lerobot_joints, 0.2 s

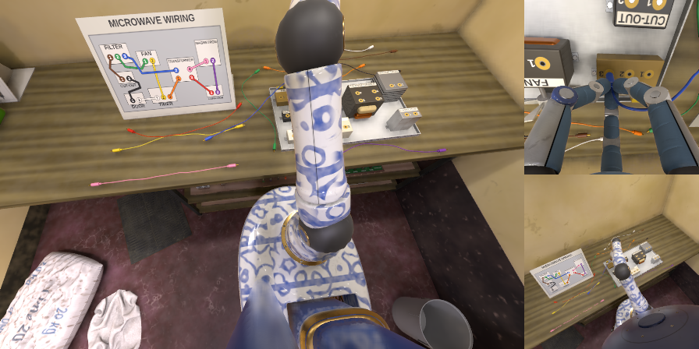R joints -17 35 -38 87 28 66 -92, 568 -56 919, 3 8 -100, 44 90 9, 3, tips 0 -10 147, 9 5 147, -7 4 148. Torso joints 453. Base. Head -7 66. Camera -1 144 1454, 41 -5 -91, -12 -99 0
{"j1.pos": -17.1, "j2.pos": 35.5, "j3.pos": -38.0, "j4.pos": 86.7, "j5.pos": 28.4, "j6.pos": 66.5, "j7.pos": -91.5, "grip.pos": 2, "thumb_x.pos": 0.0, "thumb_y.pos": -10.2, "thumb_z.pos": 147.2, "index_x.pos": 9.0, "index_y.pos": 5.2, "index_z.pos": 147.2, "middle_x.pos": -7.4, "middle_y.pos": 4.0, "middle_z.pos": 147.7, "t1.pos": 453.4, "forward.pos": 0.0, "left.pos": 0.0, "turn_left.pos": 0.0, "pan.pos": -6.9, "tilt.pos": 65.9}

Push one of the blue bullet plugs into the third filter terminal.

{"j1.pos": -17.0, "j2.pos": 35.5, "j3.pos": -38.0, "j4.pos": 86.7, "j5.pos": 28.5, "j6.pos": 66.4, "j7.pos": -91.6, "grip.pos": 0, "thumb_x.pos": 0.0, "thumb_y.pos": -3.7, "thumb_z.pos": 144.2, "index_x.pos": 2.0, "index_y.pos": 0.7, "index_z.pos": 143.2, "middle_x.pos": -1.0, "middle_y.pos": 0.6, "middle_z.pos": 143.2, "t1.pos": 453.4, "forward.pos": 0.0, "left.pos": 0.1, "turn_left.pos": 0.0, "pan.pos": -6.9, "tilt.pos": 65.8}
